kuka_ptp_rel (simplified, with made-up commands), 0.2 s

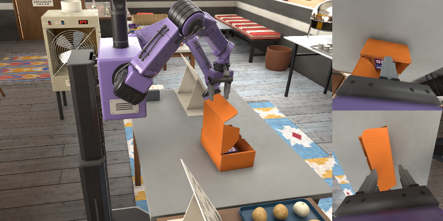R joints 146 9 38 104 -13 -68 -28, 437 -59 307, 0 -1 -100, -100 -8 0, 59. L joints 116 17 28 97 -10 -28 -64, 490 81 111, 3 -43 -90, 100 8 0, 0. Torso joints 806. Base. Camera 6 -1208 842, 15 88 -45, 99 -17 1

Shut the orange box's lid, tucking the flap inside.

R: PTP_REL {A1 -0.25, A2 -0.90, A3 0.40, A4 -0.69, A5 0.39, A6 -0.35, A7 0.48}
L: PTP_REL {A1 -0.17, A2 0.91, A3 0.01, A4 0.03, A5 -0.11, A6 -0.23, A7 -0.58}
